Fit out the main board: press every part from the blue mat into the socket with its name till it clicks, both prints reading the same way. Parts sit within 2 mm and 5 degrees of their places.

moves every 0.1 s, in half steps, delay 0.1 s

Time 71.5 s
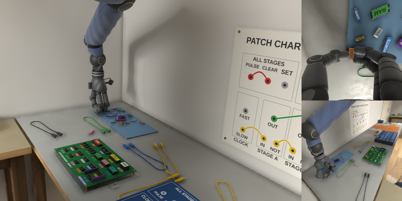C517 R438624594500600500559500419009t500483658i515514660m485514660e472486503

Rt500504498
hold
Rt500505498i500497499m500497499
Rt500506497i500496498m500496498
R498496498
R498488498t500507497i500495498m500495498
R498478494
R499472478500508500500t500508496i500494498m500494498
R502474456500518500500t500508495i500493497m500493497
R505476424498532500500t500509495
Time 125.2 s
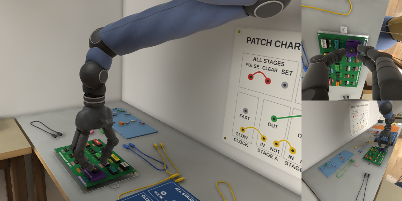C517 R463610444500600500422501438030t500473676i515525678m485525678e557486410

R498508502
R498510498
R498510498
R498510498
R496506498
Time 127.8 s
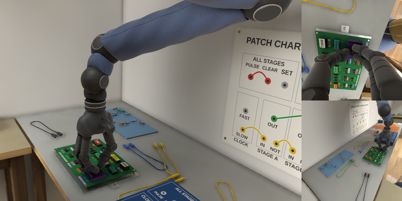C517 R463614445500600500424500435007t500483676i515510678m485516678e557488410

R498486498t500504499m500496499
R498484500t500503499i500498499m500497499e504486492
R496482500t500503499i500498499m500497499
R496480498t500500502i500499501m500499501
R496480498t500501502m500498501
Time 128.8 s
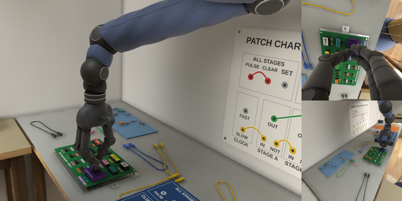C517 R463608445500600501424500435000t500491676i515506678m485507677e557484410

Rt500507497
Rt500498502i500504502m500504503
Rt500476509i500529508m500519507
Rt500442509i500563507m500549509
Rt500427501i500571501m500574501
Rt500441493i500551496m500561496
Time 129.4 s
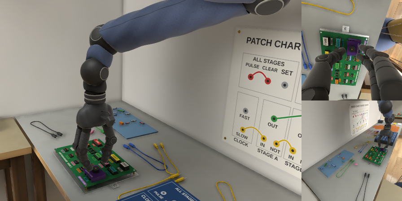C517 R463608445500600500424500435062t500456686i515545687m485536686e557484410

Rt500468492i500528494
Rt500486495i500517494m500518494
Rt500496498m500509497
Ri500504498m500502498
Rt500509499i500491499m500490499
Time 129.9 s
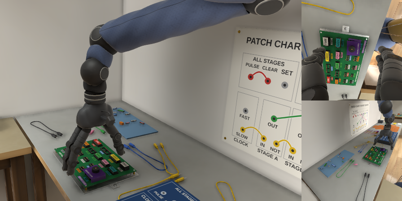C517 R463608445500600500424500435152t500410677i515589678m485589679e557484410

Rt500513500i500488500
R498500498502500500500t500512499i500490499m500489499
Rt500508499i500490499m500489499
Rt500505500i500489500m500488500
Rt500505500i500488500m500487500
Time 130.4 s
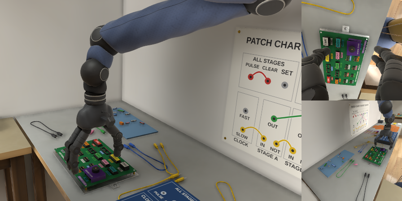C517 R463608445500600501424501435125t500425677i515573678m485572678e558484409

R496500500t500506500i500488500m500487500
Rt500507500i500488500m500487500
R498500498502500500500t500508500i500488500m500487500
Rt500508500i500488500m500487499
Rt500509500i500488498m500488494
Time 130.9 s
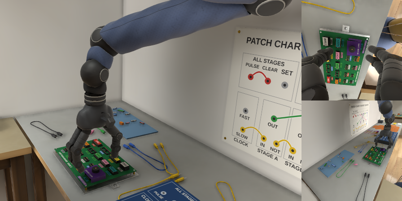C517 R463609445500600502424501435097t500435677i515555678m485553678e558485408

R496500500t500509499i500488492m500488488
Rt500510500i500488487m500487484
R498500500502500502500t500510500i500488485m500489488
R498498498t500512494i500489490m500489494
R498498496t500512489i500489495m500491498
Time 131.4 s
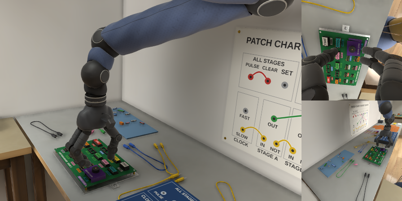C517 R463609445499600503424501435062t500449677i515535663m485532661e558485407

Rt500512484i500491498m500494499
R496500500t500512487m500496500
R496500500502500500500t500510492
R498500498t500507497m500499500
Rt500505500
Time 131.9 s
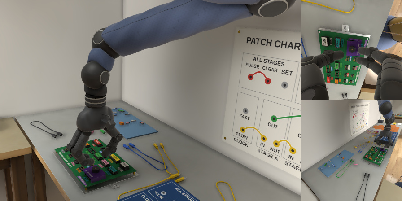C517 R463610445499600504424501435034t500469658i515525660m485525660e558485406

Rt500501502
R498500500t500503500
hold
R496500498502500500500
Rt500501500
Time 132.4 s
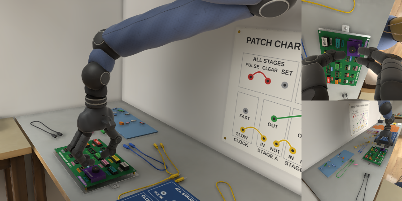C517 R463610445499600504424501435029t500473658i515525660m485524660e558485405

hold
R498498498
R498500498
R498500500502500500500
R498500500
hold
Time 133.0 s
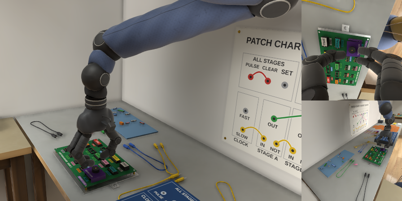C517 R463611445498600505424502435028t500474659i515525660m485524660e559486404

R496498498
R496500498
R498500498502500502500
hold
R498498498
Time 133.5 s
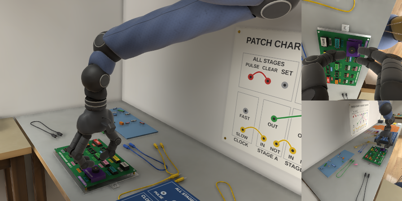C517 R463611445498600506424502435028t500474659i515525660m485524660e559486403

hold
R496500500
hold
R498500498502500500500
hold
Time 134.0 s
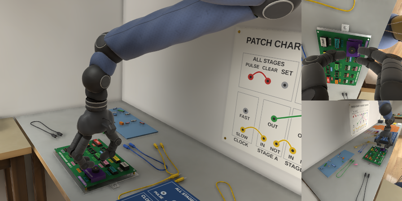C517 R463612445497600506424502435028t500474659i515525660m485524660e559486402

R498502498
R496506500
R496508500
R496508500
R496506498
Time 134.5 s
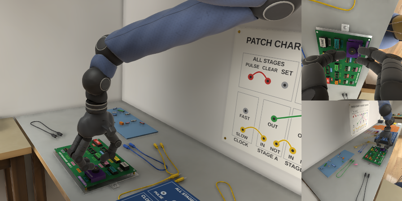C517 R463613445497600507424502435028t500474659i515525660m485524660e559487402

R498504498
hold
hold
hold
R498498500
R498500500
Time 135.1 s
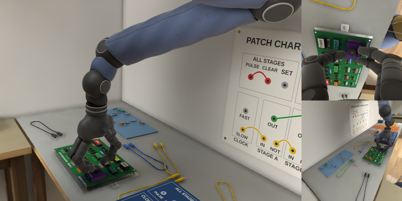C517 R463615445497600507424502435028t500474659i515525660m485524660e559488402

R498506500
R496510498
R496510498
R496508500
hold
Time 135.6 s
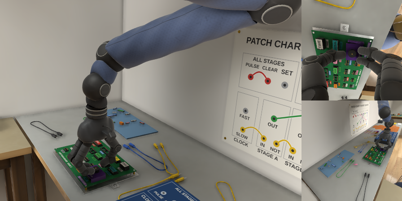C517 R463617445497600507424502435028t500474659i515525660m485524660e559489402

R498500498
Rt500504500i500496500m500496500
Rt500505500i500495500m500495500
Ri500495500m500495500
Rt500503500i500495500m500495500
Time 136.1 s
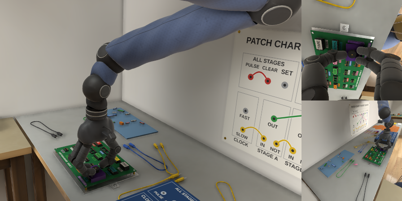C517 R463618445497600507424502435021t500477659i515521660m485521660e559489402

Rt500503500i500495500m500495500
Rt500503500i500495500m500495500
Rt500503500i500495500m500495500
Rt500499500i500495500m500500499
Ri500495500
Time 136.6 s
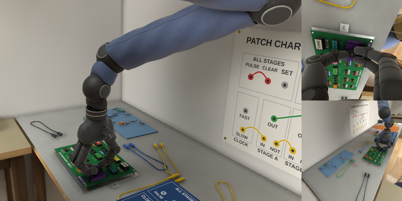C517 R463618445497600507424502435012t500480659i515514660m485516661e559489402

Ri500494499m500500499
Ri500494499
Rt500503499i500499499
Rt500505498i500498498m500498499
hold
